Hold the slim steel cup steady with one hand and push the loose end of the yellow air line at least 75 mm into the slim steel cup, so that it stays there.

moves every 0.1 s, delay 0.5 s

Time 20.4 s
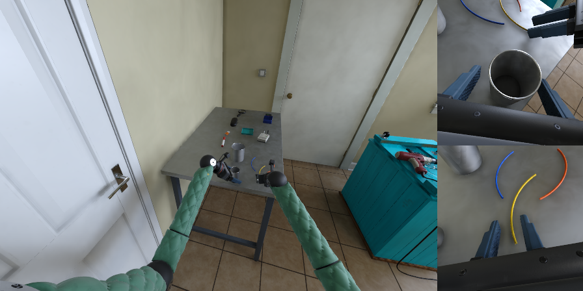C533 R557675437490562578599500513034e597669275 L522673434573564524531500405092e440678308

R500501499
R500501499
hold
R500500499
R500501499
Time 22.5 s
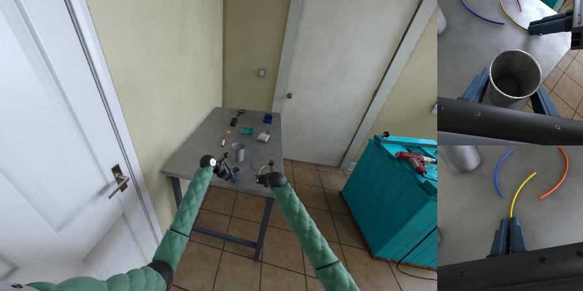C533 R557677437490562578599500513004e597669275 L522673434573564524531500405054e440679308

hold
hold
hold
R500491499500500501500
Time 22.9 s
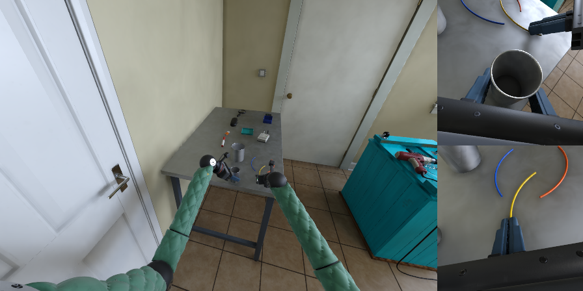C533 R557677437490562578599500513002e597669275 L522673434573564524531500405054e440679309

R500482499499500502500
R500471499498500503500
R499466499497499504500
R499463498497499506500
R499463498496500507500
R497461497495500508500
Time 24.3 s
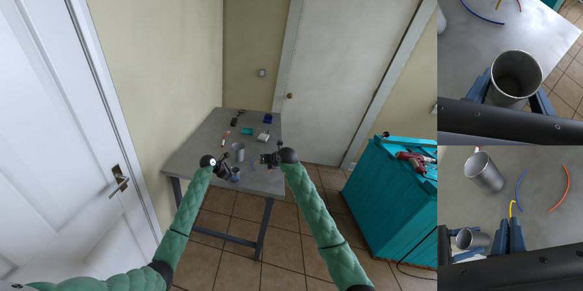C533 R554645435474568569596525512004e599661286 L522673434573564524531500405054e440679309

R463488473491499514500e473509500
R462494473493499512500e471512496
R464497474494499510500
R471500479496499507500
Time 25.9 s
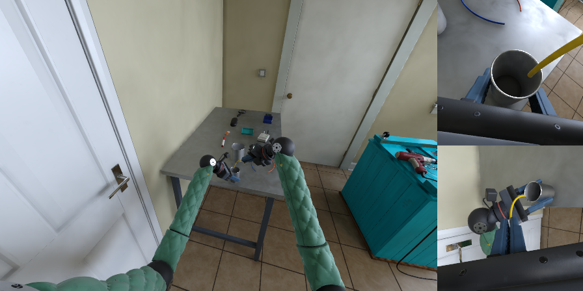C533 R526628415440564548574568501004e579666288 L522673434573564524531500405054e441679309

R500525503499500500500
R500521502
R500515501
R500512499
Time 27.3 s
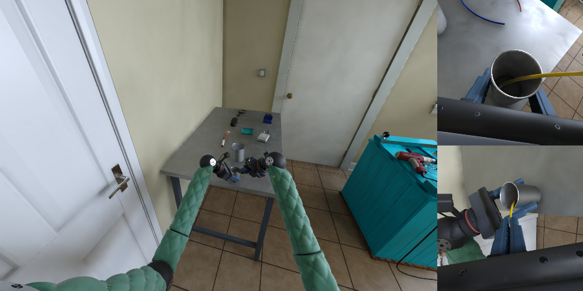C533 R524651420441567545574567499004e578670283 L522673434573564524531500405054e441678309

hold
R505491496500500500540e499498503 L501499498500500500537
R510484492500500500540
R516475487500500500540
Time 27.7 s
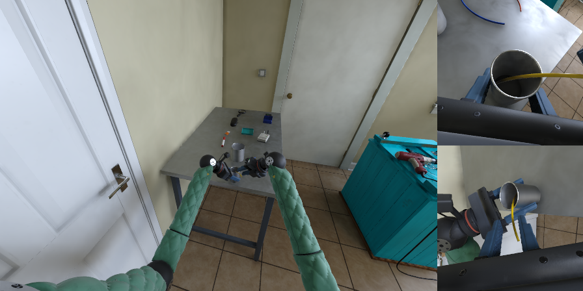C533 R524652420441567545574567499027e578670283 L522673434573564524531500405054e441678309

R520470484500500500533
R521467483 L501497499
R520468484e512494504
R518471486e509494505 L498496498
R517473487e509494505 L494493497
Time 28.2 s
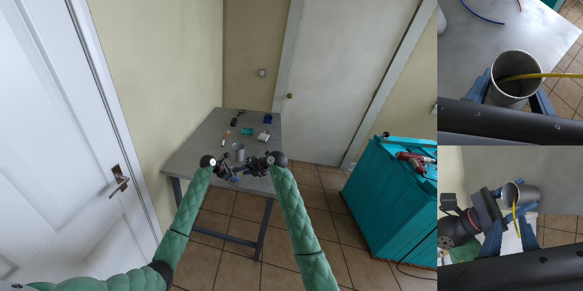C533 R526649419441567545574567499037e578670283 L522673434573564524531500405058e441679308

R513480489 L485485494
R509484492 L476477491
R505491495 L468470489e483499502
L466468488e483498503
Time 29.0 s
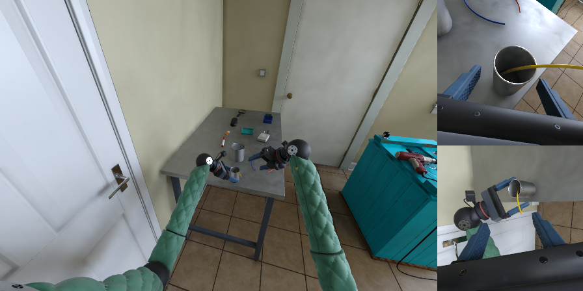C533 R539629408441567545574567498070e587667284 L516668432573564524531500405091e436679308

hold
R501498499
hold
hold
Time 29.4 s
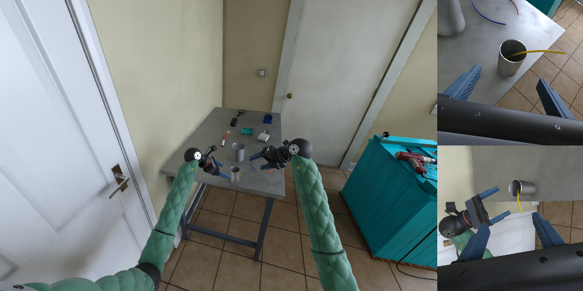C533 R540628408441567545574567498070e588667284 L504657428573564524531500405091e430679307

hold
hold
R501499498
hold
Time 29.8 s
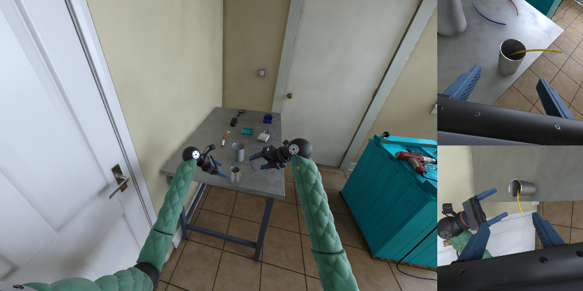C533 R539628408441567545574567498070e588667284 L503656428573564524531500405091e429679307

hold
hold
hold
hold
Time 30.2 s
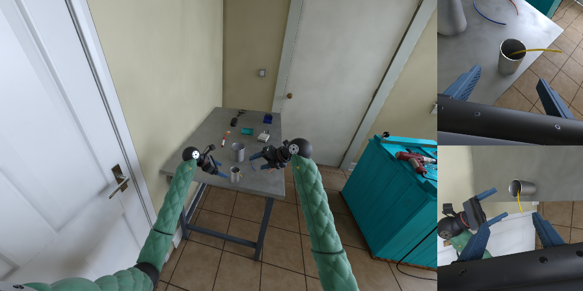C533 R539628408441567545574567499070e588667284 L503656428573564524531500405091e429679307

hold
hold
hold
hold
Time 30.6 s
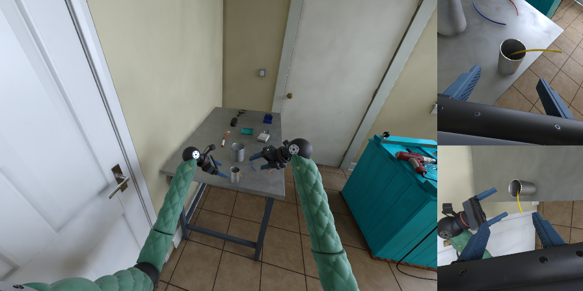C533 R540628408441567545574567498070e588667284 L503656428573564524531500405091e429679308

done
